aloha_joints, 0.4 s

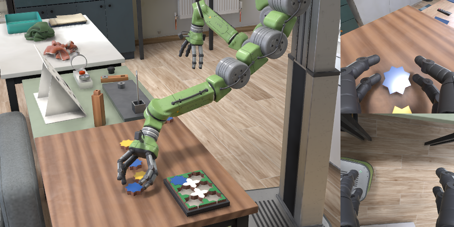R joints 39 -34 50 108 122 150 155, 334 -381 129, 19 -8 -98, 27 -95 13, 126, tips 18 -74 147, 18 74 147, -18 74 147, -18 -74 147. L joints 17 28 19 33 119 53 -40, 686 522 43, 42 68 -60, 85 -53 0, 58, tips 18 37 147, 18 -37 146, -18 -37 146, -18 37 147. Torso joints 733. Base. Camera 729 1825 852, -12 -90 -41, -99 14 -3
[0.301, 0.486, 0.340, 0.575, 2.081, 0.930, -0.703, 0.46, 0.018, 0.037, 0.147, 0.018, -0.037, 0.146, -0.018, -0.037, 0.146, -0.018, 0.037, 0.147, 0.676, -0.586, 0.880, 1.891, 2.130, 2.612, 2.705, 1.00, 0.018, -0.074, 0.147, 0.018, 0.074, 0.147, -0.018, 0.074, 0.147, -0.018, -0.074, 0.147, 0.733, 0.000, 0.000, 0.000]

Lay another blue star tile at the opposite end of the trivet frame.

[0.302, 0.519, 0.292, 0.550, 2.064, 0.895, -0.654, 0.34, 0.018, 0.028, 0.147, 0.018, -0.028, 0.147, -0.018, -0.028, 0.146, -0.018, 0.029, 0.147, 0.676, -0.587, 0.880, 1.892, 2.130, 2.612, 2.705, 1.00, 0.018, -0.074, 0.147, 0.018, 0.074, 0.147, -0.018, 0.074, 0.147, -0.018, -0.074, 0.147, 0.733, 0.000, 0.000, 0.000]
